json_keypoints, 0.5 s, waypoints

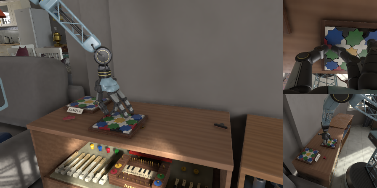R 610 -278 47, 0 -2 -100, -34 -94 2, 6, tips 0 -16 176, 30 110 168, 0 14 178, -30 110 168. Base. Camera -278 -477 422, 95 4 -31, 3 -100 -4
{"arm": {"points": [610.6, -275.8, 166.8, 614.8, -265.4, 46.6, 605.8, -290.0, 47.1], "thumb": [0.0, -15.8, 175.9], "index": [30.3, 110.1, 168.3], "middle": [0.0, 13.6, 178.5], "ring": [-30.3, 110.1, 168.3]}, "base": [0.0, 0.0, 0.000]}

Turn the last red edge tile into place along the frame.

{"arm": {"points": [614.1, -241.6, 193.2, 620.9, -228.5, 73.1, 606.7, -256.3, 73.3], "thumb": [0.0, -18.3, 175.9], "index": [30.3, 125.5, 156.0], "middle": [0.0, 16.1, 177.7], "ring": [-30.3, 125.5, 156.0]}, "base": [0.1, 0.0, 0.000]}
